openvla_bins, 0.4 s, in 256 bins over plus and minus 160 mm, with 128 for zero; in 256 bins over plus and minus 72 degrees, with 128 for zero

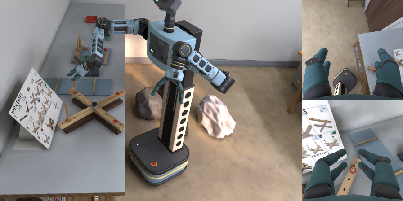R -490 -156 1746, -78 33 53, 29 -57 77, 27, tips 19 -22 131, 19 21 131, -19 22 131, -19 -22 131. L 74 -17 1270, -28 94 19, -96 -27 -3, 112, tips 19 66 131, 19 -66 131, -19 -66 131, -19 66 131. Base. Camera 1196, 7 -79 -61

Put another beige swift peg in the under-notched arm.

121 76 154 127 136 134 64 128 128 128 128 128 128 128 128 128 128 128 128 128 128 128 128 128 128 255 128 128 128 128 128 128 128 128 128 128 128 128 128 128 128
